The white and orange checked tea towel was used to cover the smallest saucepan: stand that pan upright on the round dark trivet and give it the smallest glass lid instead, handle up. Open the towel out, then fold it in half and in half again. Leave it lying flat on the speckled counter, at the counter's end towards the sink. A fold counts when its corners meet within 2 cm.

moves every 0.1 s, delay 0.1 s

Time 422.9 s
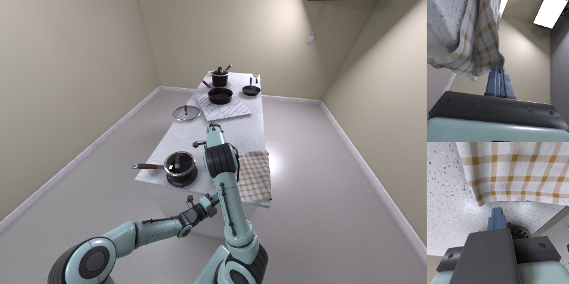C543 R490667384487599495533500406000e502580317 L512658333577512563503401515002e428597260

R498501491501506498500 L503492502
L501496501498500500500
R500500499
hold
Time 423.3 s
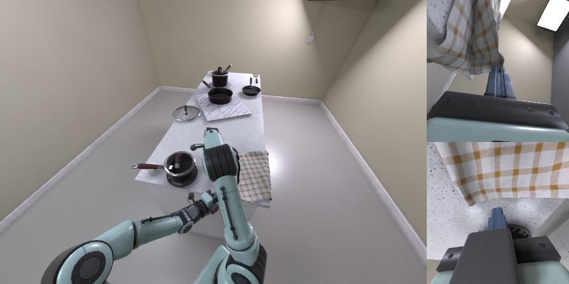C543 R489668379489599497524500403000e502577314 L513654333576516562504402520002e430593258

hold
R500503496500500501500
R501505493499501502500
R502509488499502504500
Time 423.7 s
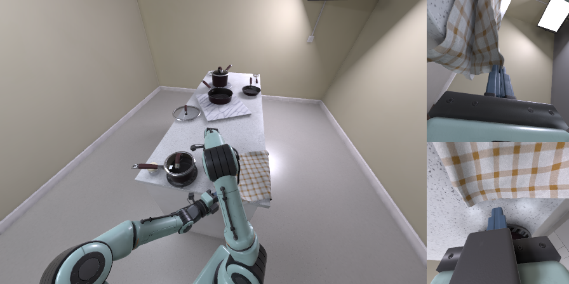C543 R489669378489599497524500403000e502576313 L513654333576516562504402520002e430593258

R503510487499502504500
R504512486499502504500
R503512489499502503500
R503511493
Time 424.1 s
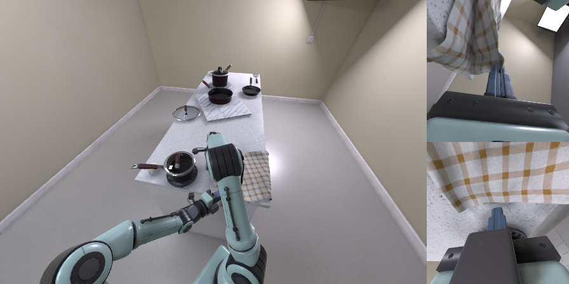C543 R490672374484599496522500402000e505575313 L513654333576516562504402520002e430593258

R503510496
R503509499500500501500
R502508499
R501505500
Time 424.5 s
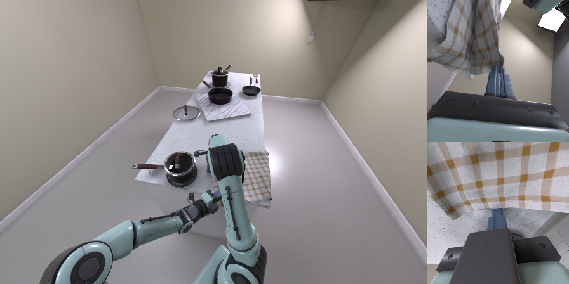C543 R491675373483598496521500402000e506575313 L513654333576516562504402520002e430593258

hold
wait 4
L500501499501500500500
R500500501 L500502498
R499500502 L500504497502500500500
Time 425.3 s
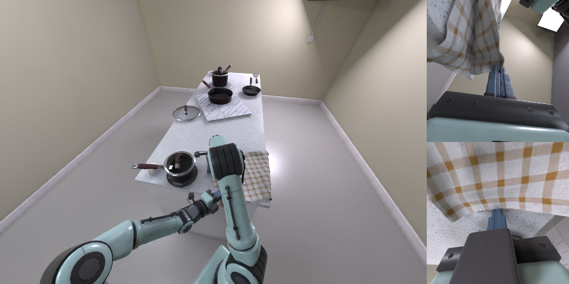C543 R491676373482598496521500402000e506576314 L513654333576516562504402520002e430593258

R499500503 L500504496502500499500
R499500503 L500505495503500499500
R500500503 L500505495
R499500503 L501506495503500500500
